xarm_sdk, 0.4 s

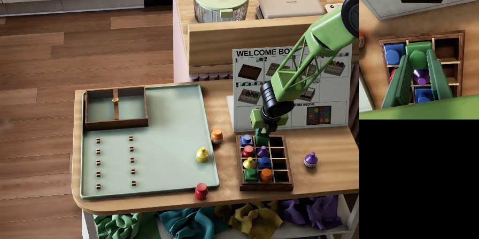R 685 -124 81, 18 -21 -96, -74 -67 0, 25. Base. Camera 253 1066 1436, 38 -58 -72, -84 -54 0
arm.set_servo_cartesian([684.7, -124.1, 80.8, 179.8, -16.3, -48.1])
arm.set_gripper_position(204)
base.move(0.0, 0.0, 0.0)

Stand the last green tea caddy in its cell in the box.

arm.set_servo_cartesian([684.0, -123.8, 51.3, 179.8, -16.4, -48.1])
arm.set_gripper_position(0)
base.move(0.0, -0.1, 0.0)
